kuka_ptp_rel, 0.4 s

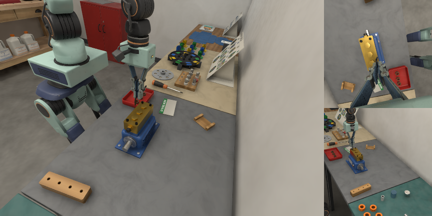R joints 22 13 12 120 -5 46 -98, 419 -82 192, 1 -2 -100, -100 -2 -1, 3. Torso joints 389. Base. Camera 651 -516 541, -22 73 -64, 92 37 10

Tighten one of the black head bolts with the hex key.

PTP_REL {A1 -5.16, A2 -0.31, A3 1.17, A4 1.13, A5 -3.91, A6 -2.99, A7 7.68}
GRIP(0.2)
